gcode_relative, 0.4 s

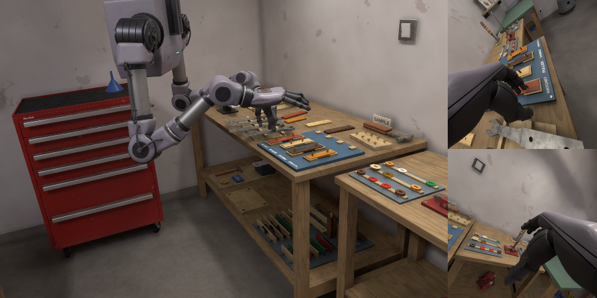R 494 -250 276, 53 18 -83, 82 13 56, 96, tips 15 -12 123, 26 105 124, 5 106 125, -16 106 122, -40 102 103. L 393 251 87, 0 -1 -100, -78 63 -1, 42, tips 15 -18 125, 23 -76 126, 5 -75 126, -11 -40 66, -27 -38 59. Base. Camera 485 -1335 606, -17 92 -36, 99 15 -8

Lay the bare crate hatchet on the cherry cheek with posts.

T2 G91 G1 X-2.3 Y35.8 Z-0.3 A0.0 B0.0 C-6.0 S42.5
